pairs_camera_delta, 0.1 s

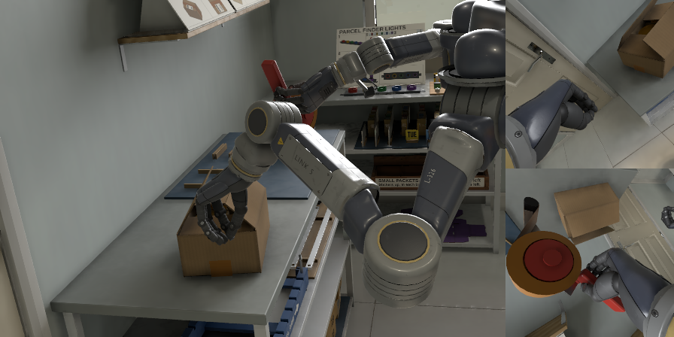R 74 -174 1477, -82 -10 57, -37 84 -39, 15, tips 17 32 124, 23 63 126, 4 61 125, -11 59 120, -27 57 109. L -42 112 1071, 11 94 33, 90 5 -43, 0, tips 12 -44 122, 22 -49 125, 4 -51 126, -12 -51 122, -28 -52 109. Base. Camera 668, -11 -94 -33

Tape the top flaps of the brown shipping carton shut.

R: position x=+0 y=-1 z=-1 rotation rx=+0.3 ry=+0.0 rz=-0.1 grip=-15 thumb thumb_x=-8 thumb_y=+36 thumb_z=-18 index index_x=-3 index_y=-26 index_z=-11 middle middle_x=+0 middle_y=-11 middle_z=-5 ring ring_x=+0 ring_y=-6 ring_z=-2 little little_x=+0 little_y=+0 little_z=+0 | L: position x=+0 y=+0 z=-1 thumb thumb_x=+0 thumb_y=+0 thumb_z=+0 index index_x=+0 index_y=+2 index_z=+0 middle middle_x=+0 middle_y=+2 middle_z=-1 ring ring_x=+0 ring_y=+0 ring_z=+0 little little_x=+0 little_y=+0 little_z=+0 | base forward=-2 left=+41 turn_left=-0.6
